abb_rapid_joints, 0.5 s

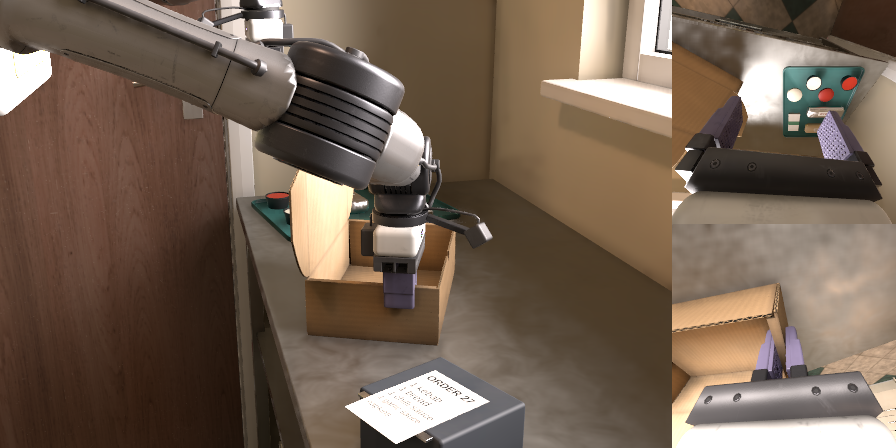R joints 68 22 -100 85 70 -71 -87, 511 -72 66, 1 0 -100, -41 -91 0, 9. L joints 66 73 -67 126 84 -94 52, 395 347 292, 0 0 -100, 0 100 0, 94. Torso joints 393. Base. Camera 254 -966 466, 18 93 -31, 98 -20 -2
T_ROB_R: MoveAbsJ [68.2,21.8,-99.7,85.4,69.9,-71.4,-87.0], vmax, fine, tool0;
T_ROB_R: g_MoveTo 8.8;
T_ROB_L: MoveAbsJ [65.5,72.8,-66.6,126.4,84.3,-94.0,51.9], vmax, fine, tool0;
T_ROB_L: g_MoveTo 94.0;
Set_torso [393.2];
Set_base [0.0,0.0,0.0];

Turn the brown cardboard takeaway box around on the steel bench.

T_ROB_R: MoveAbsJ [64.9,23.4,-97.9,94.5,64.8,-74.8,-58.6], vmax, fine, tool0;
T_ROB_R: g_MoveTo 0.0;
